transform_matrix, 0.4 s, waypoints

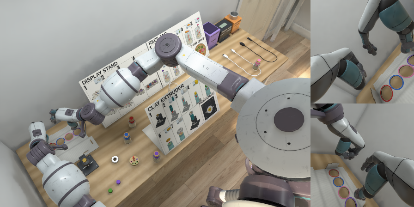R 953 -80 94, 39 0 -92, 92 2 39, 78, tips 21 8 153, 30 103 155, 6 108 154. L 1035 17 95, 46 -10 -88, -60 70 -40, 0, tips 39 -63 106, 24 -69 156, 8 -55 100. Base. Camera 310 348 1185, 18 -53 -83, -95 -32 0
right matrix: -0.018 0.920 0.393 0.953 1.000 0.021 -0.004 -0.080 -0.012 0.392 -0.920 0.094; gripper: 0.078; thumb: 0.021 0.008 0.153; index: 0.030 0.103 0.155; middle: 0.006 0.108 0.154
left matrix: -0.653 -0.598 0.465 1.035 -0.710 0.697 -0.101 0.017 -0.263 -0.396 -0.880 0.095; gripper: 0.000; thumb: 0.039 -0.063 0.106; index: 0.024 -0.069 0.156; middle: 0.008 -0.055 0.100
base: 0.000 0.000 0.000

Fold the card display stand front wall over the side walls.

right matrix: -0.019 0.920 0.392 0.953 1.000 0.023 -0.005 -0.080 -0.014 0.392 -0.920 0.094; gripper: 0.080; thumb: 0.022 0.005 0.154; index: 0.029 0.112 0.155; middle: 0.006 0.101 0.153
left matrix: -0.652 -0.602 0.462 1.035 -0.713 0.694 -0.102 0.017 -0.260 -0.396 -0.881 0.095; thumb: 0.030 -0.055 0.100; index: 0.026 -0.059 0.154; middle: 0.008 -0.054 0.094
base: 0.000 0.000 0.001
